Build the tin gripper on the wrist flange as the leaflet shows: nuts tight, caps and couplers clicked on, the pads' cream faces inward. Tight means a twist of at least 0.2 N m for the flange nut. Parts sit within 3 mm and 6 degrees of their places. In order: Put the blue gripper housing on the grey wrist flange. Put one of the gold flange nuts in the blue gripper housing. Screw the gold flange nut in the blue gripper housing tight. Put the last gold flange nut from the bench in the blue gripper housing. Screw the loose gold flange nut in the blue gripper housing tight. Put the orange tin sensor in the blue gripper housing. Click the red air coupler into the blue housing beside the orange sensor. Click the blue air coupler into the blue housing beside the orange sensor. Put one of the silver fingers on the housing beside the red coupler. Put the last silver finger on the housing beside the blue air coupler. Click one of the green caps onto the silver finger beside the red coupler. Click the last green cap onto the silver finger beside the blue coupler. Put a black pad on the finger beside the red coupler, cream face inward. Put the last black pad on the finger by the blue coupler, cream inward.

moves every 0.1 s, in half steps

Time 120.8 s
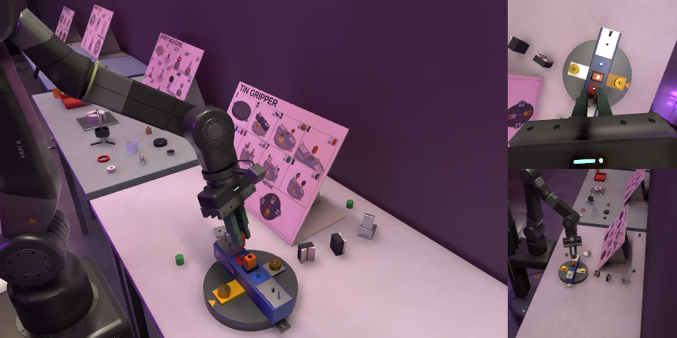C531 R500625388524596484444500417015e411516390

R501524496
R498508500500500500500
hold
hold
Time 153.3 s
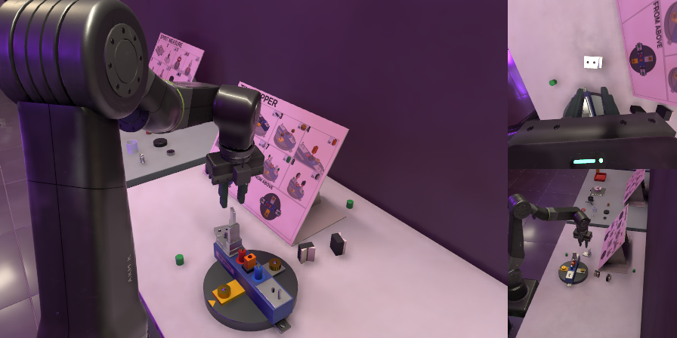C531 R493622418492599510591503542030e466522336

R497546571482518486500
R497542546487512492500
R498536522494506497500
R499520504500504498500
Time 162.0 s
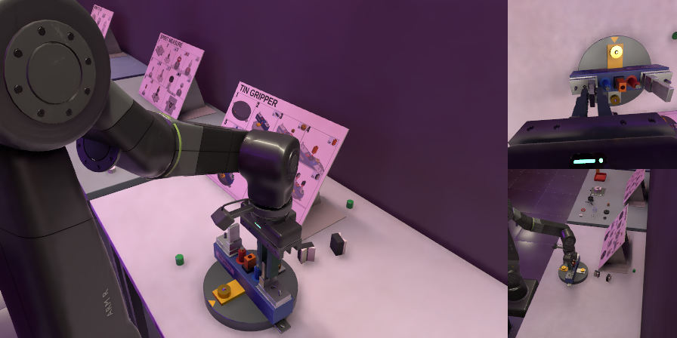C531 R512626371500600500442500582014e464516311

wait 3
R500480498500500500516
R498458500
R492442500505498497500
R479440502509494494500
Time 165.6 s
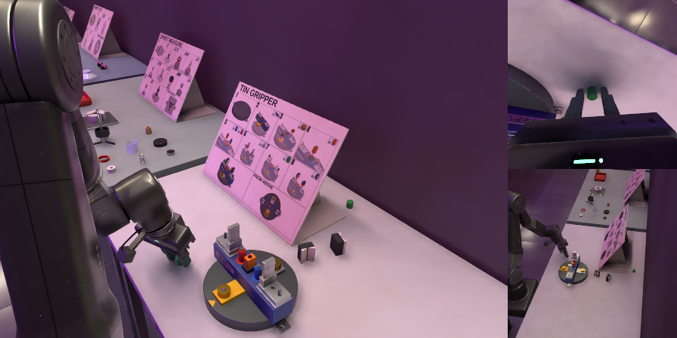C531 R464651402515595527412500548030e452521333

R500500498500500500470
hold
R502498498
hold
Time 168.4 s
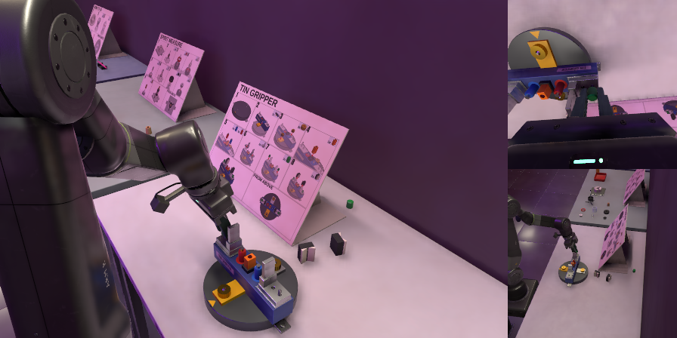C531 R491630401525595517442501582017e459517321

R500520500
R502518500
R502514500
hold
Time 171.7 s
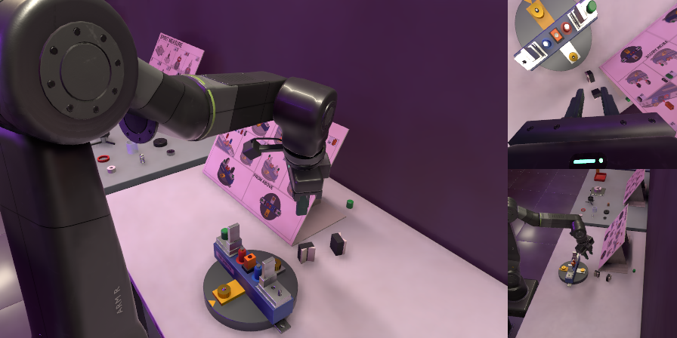C531 R530608396502596529494471596030e470517316

R591514515506530521500
R587514526506528521500
R580514537506528521500
R572514550504528523500
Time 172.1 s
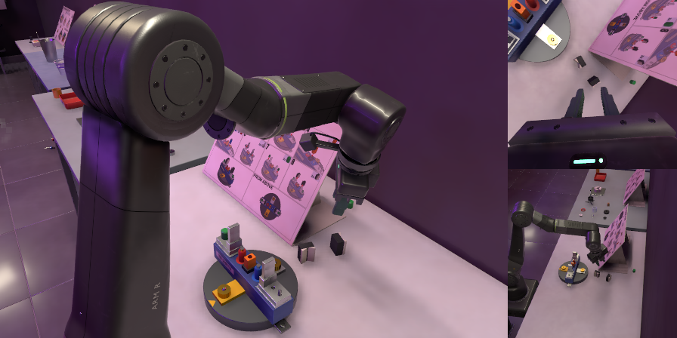C531 R549611402493594534520468593030e485522328

R564512563503528525500
R555512573503528525500
R546512582504528523500
R536510588503528525500
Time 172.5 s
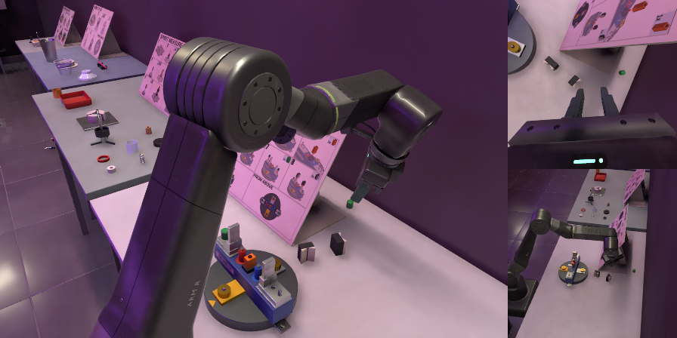C531 R562614418483591538545473585030e500533342

R531510593501528525500
R533518596501528525500
R531530595501528527500
R527550584499526526500
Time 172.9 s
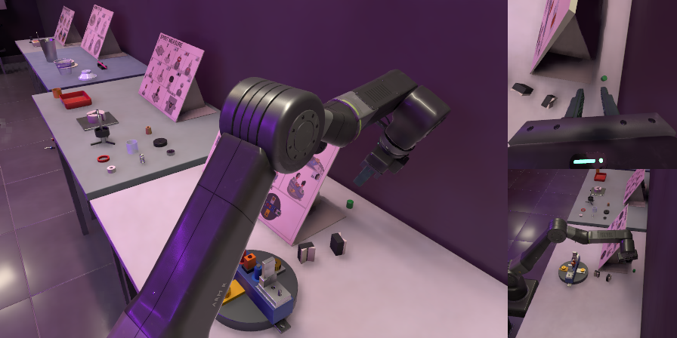C531 R570618438474587543566484573030e512549357

R521568571500524524500
R515580550500520522500
R509584528501518518500
R504570511500514512500
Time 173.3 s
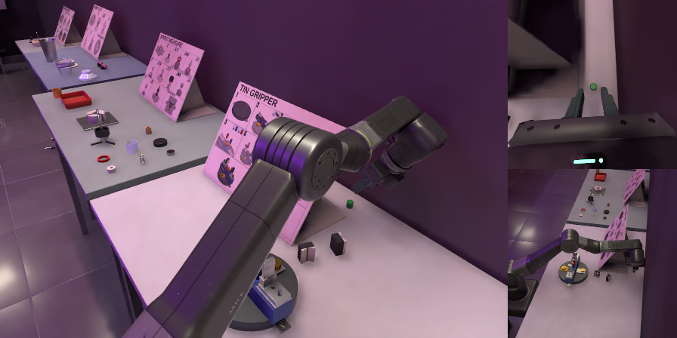C531 R573635450466582546578497562030e521565366

R500548502500508508500
R498524500
R498508498
hold
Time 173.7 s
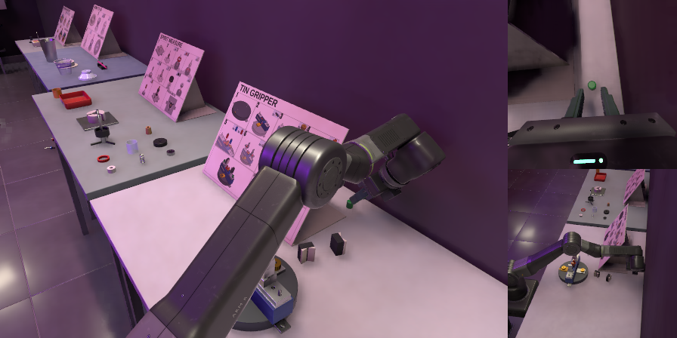C531 R573642451465581547581500559030e523568367

hold
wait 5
R490514508
R483530517
R482536521
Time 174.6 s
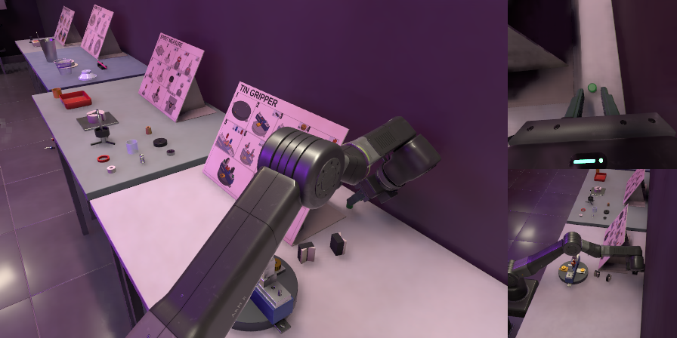C531 R572646453465581547581500559030e522570369

R485528515
R490516508
R496504501
hold
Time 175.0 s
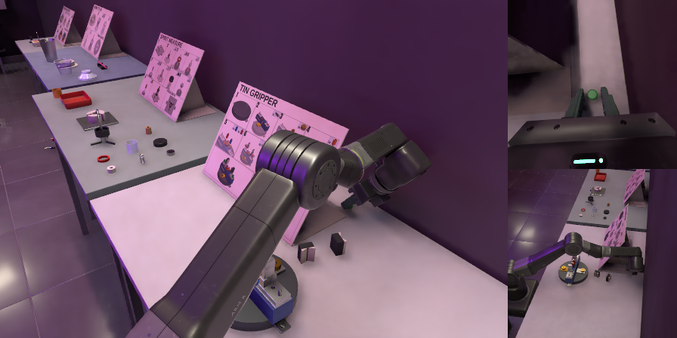C531 R570650455465581547581500559030e522572371

hold
R498498498500500500470
hold
hold
hold
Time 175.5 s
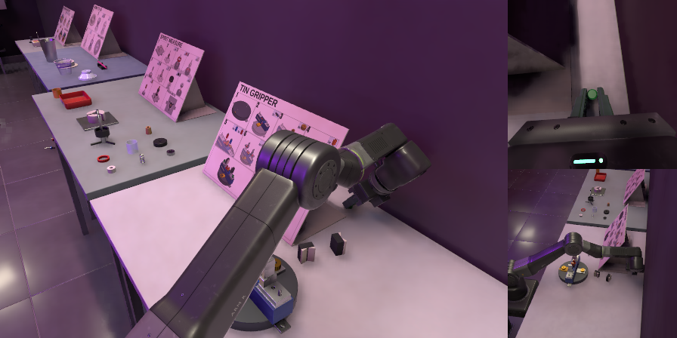C531 R570650455465581547581500559017e522572371

hold
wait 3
R499478494
R499458484500504500500
R496452455498510498500
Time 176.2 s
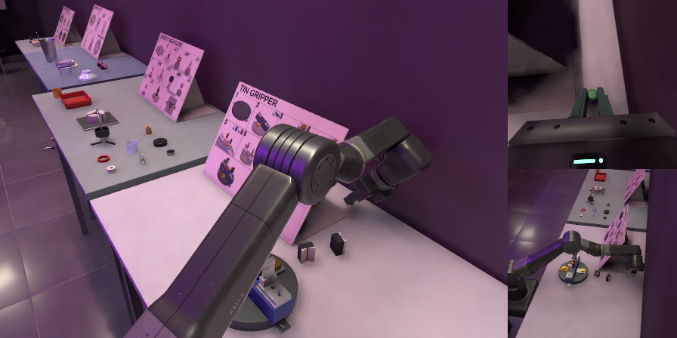C531 R570645453466581548582500557017e521568369

R494458424496514497500
R491464405496518499500
R491472399494520499500
R489476396494522499500
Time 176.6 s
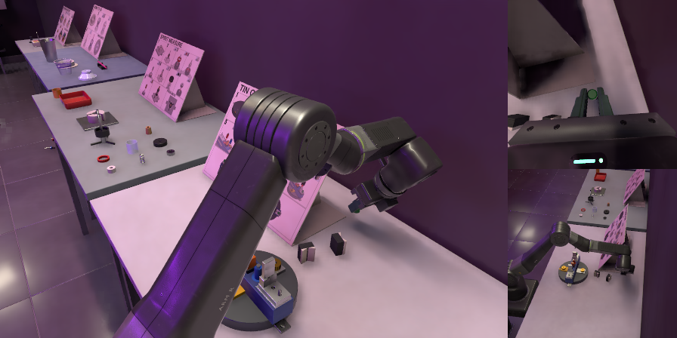C531 R568638433474583550589500545017e515550356

R485478395496522499500
R481478397496524499500
R474478400496524497500
R467478402496526497500
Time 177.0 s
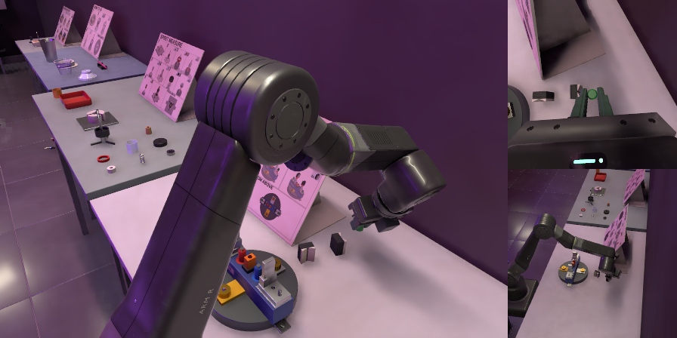C531 R563633410485584552596500528017e506535341

R461478405498526500500
R454478410500526500500
R447476415500526500500
R438476419500524500500
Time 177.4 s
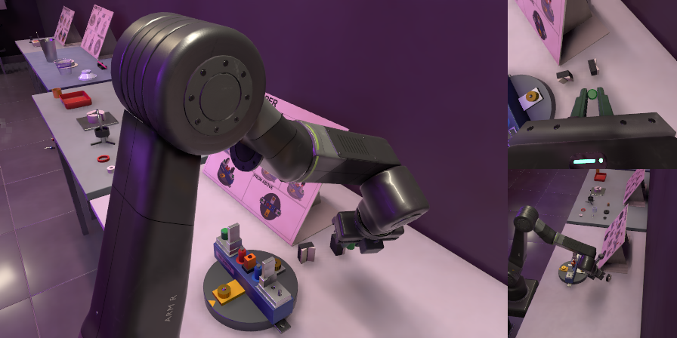C531 R553628391496584554600500508017e491523326

R431478424500524500500
R423478433502524500500
R418478438502524500500
R415480441504522501500
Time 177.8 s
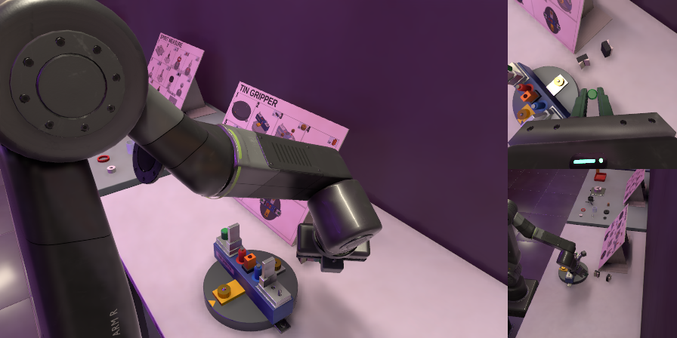C531 R536624376506583556599500489017e472516310

R415482443504520501500
R421490444504518501500
R428498450502516500500
R449512466502510500500
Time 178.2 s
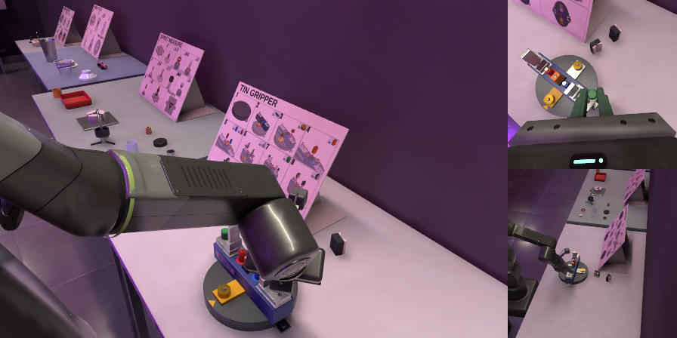C531 R519622365514581557597500476017e452515293

R473522483502506500500
R491518494
hold
hold
hold
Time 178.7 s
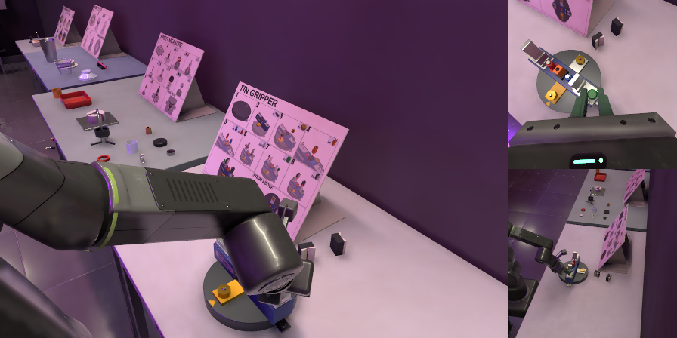C531 R517625364515581557597500474017e451516291

hold
hold
R502502502
hold
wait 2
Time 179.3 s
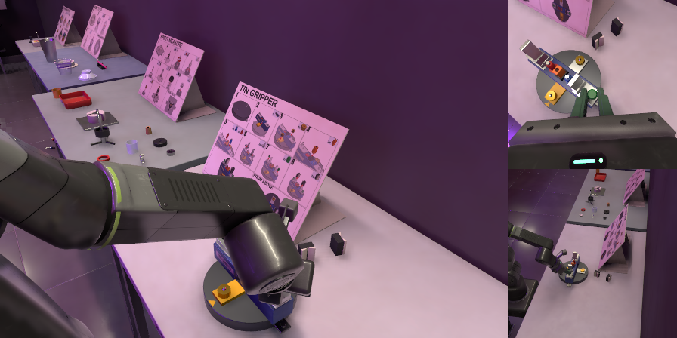C531 R518625364515581557597500474017e451516292

R500510502
R498518502
R498522502
R500522500
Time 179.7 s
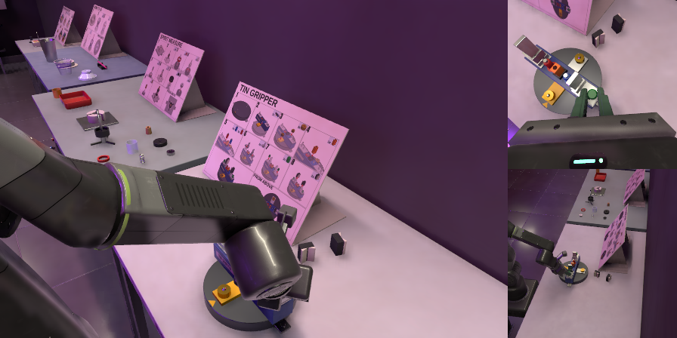C531 R517629364515581557597500474017e453515294

R500522500
R502520502
hold
R501514504
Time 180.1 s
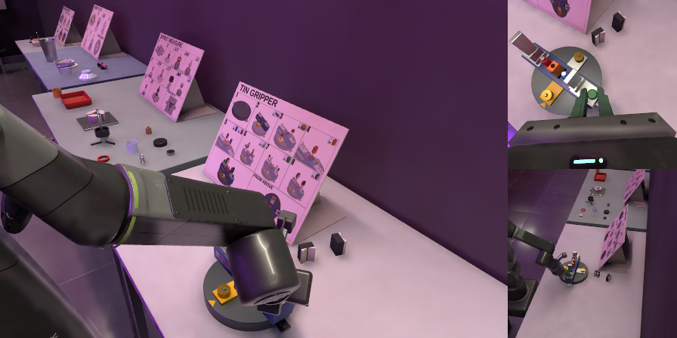C531 R517631364515580558597500474017e455515296

hold
hold
R500506502
R500498500
R500496500
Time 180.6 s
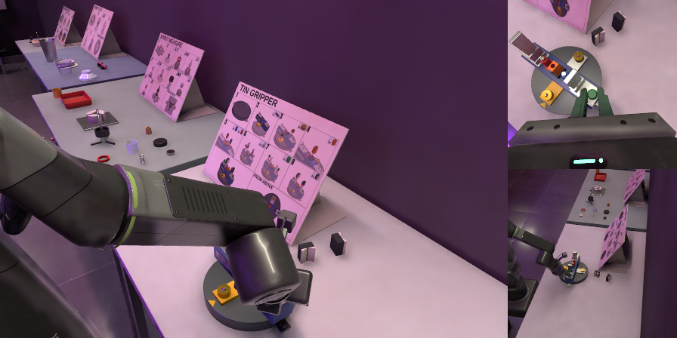C531 R517631364515581557597500474017e455515295

hold
hold
R500496500500500500514
R500496500500500500507
hold
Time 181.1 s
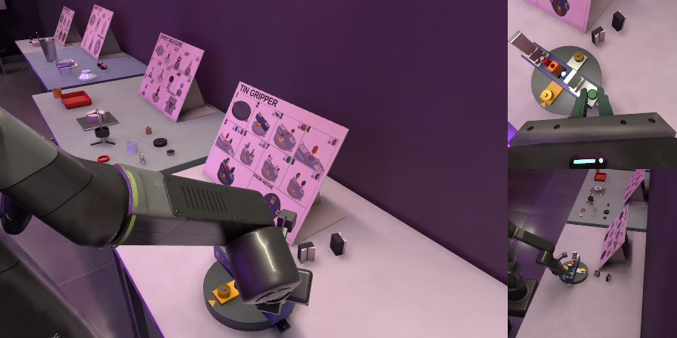C531 R517631364515581557597500474019e455515295

hold
hold
hold
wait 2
R500480500
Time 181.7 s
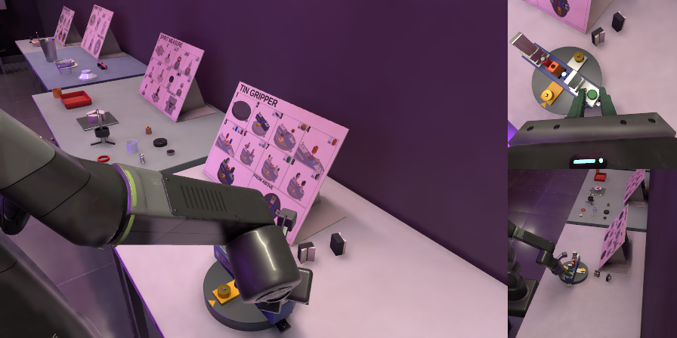C531 R517630364515581557597500474024e454515295

R504462501498498500500
R528462505494494499500
R556472515490488498500
R579492523488482500500
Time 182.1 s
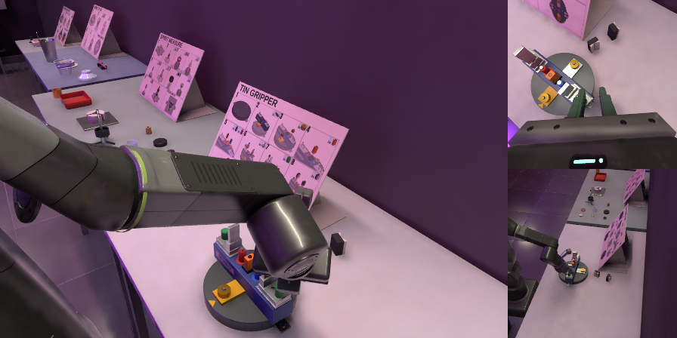C531 R525622366512584554598498481024e454515295

R587508526486478499500
R585516536484476497500
R572520550484476497500
R544522569486474499500
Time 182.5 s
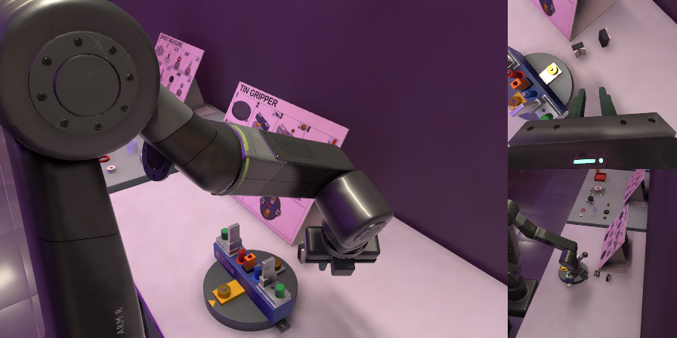C531 R542626376503589545600497500024e473517311

R515522582486474501500
R486520587486476499500
R468518586488476500500
R465522579491478502500
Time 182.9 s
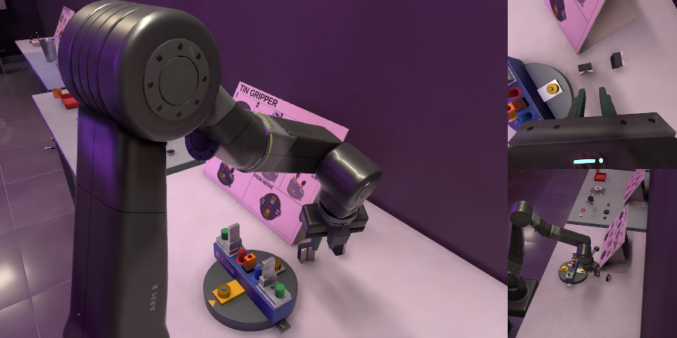C531 R539631395495594535598498519024e482521326

R469528565493482503500
R480532543496490501500
R488530518498494500500
R495518505
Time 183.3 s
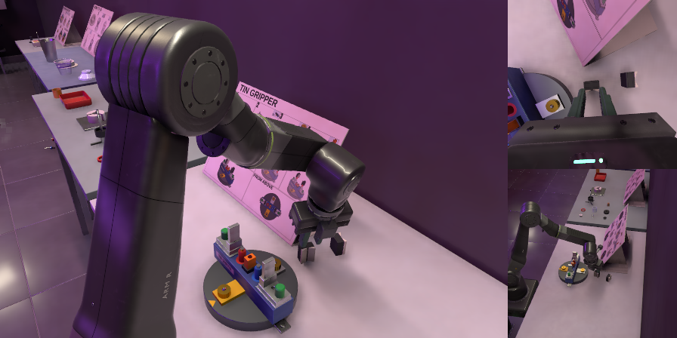C531 R536638403491595531596500527024e485525335

R498504500
hold
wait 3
R498498498
R497498495
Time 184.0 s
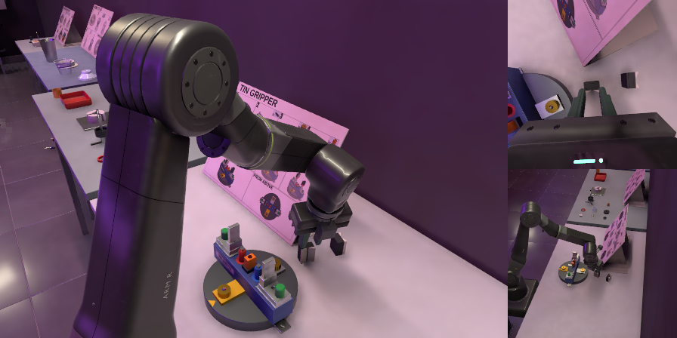C531 R536638403492595532596500526024e485525336

hold
hold
hold
R500498498500500500520
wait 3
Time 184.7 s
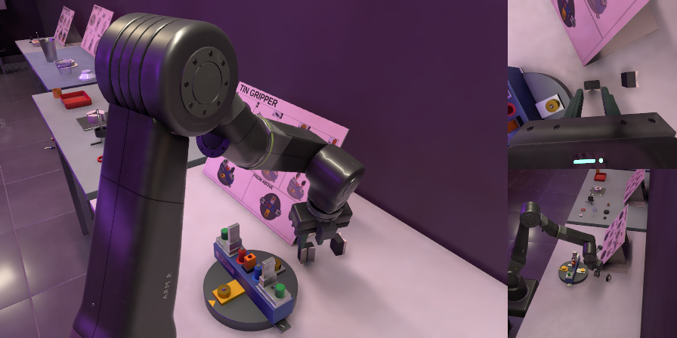C531 R536638403491595531596500526042e485525335

hold
hold
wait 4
R498506502
R495518505
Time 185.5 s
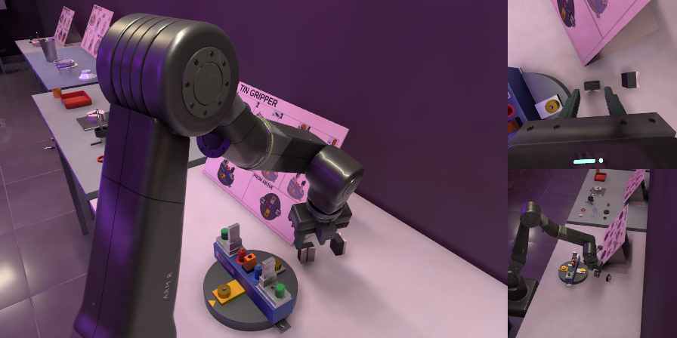C531 R535639403491595532596500526044e486525336

R494528509500498500500
R494536511
R496534511
R497528507
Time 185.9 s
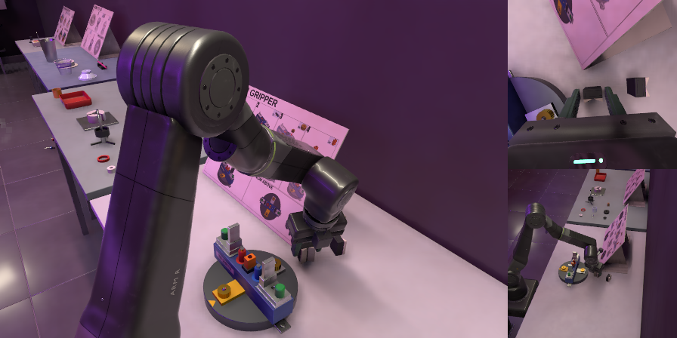C531 R534646406491595531596500527044e488528341

R497516504
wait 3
R498498498500500500460
R498498498500500500460
R500498498500500500460
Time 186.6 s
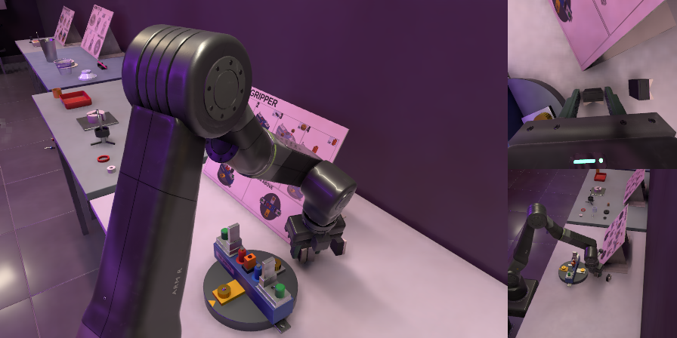C531 R534648406491595531596500527044e489528342

hold
R498498500500500500464
R498500500
hold
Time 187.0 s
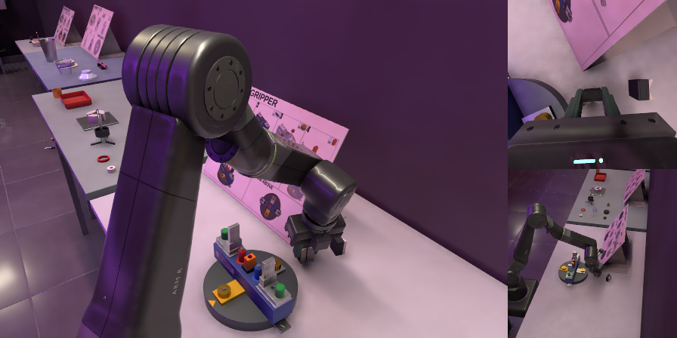C531 R534648406491595531596500527032e489528342

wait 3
R498478498
R494456497500498500500
R479434492500492500500
R462424487500488500500
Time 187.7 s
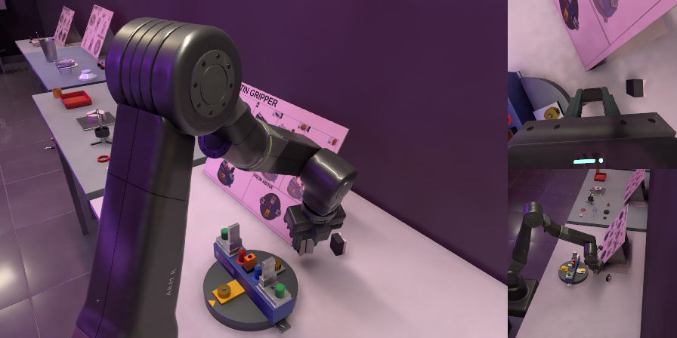C531 R532640406490595531596500530032e485525337

R446420484500484500500
R433424479500482500500
R427428478500480500500
R423432477500480500500
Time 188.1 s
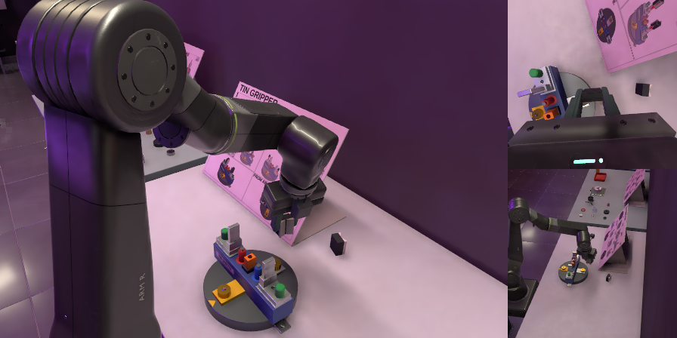C531 R519623402487595530591499542032e474519325

R421436475500480502500
R421438475502482502500
R421452475502484502500
R427472476500486500500
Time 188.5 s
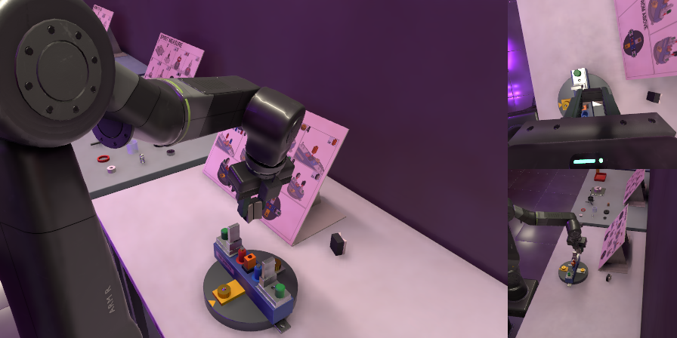C531 R502610396483594528584499554032e464516310

R452500487500490500500
R479522494
R496520499
hold
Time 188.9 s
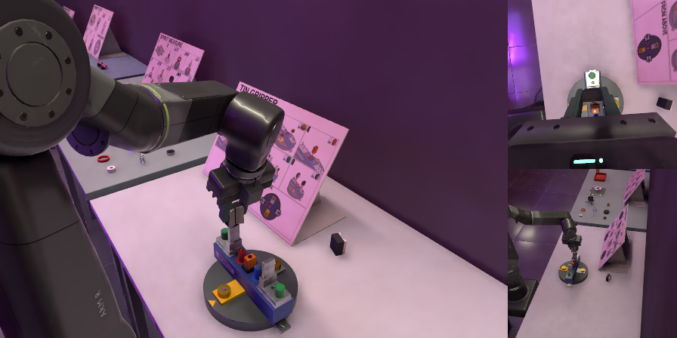C531 R495613395481594527582500557032e462515308

R500500498
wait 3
R500500500
R502500502
hold
